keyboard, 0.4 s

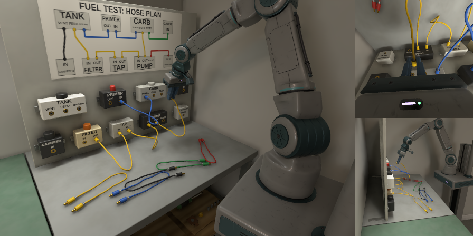R -18 271 945, -24 92 32, -79 0 -61, 12. Camera 509, 2 37 93, 100 -4 0

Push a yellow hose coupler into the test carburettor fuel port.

> a44 f6 w17 q2 x12
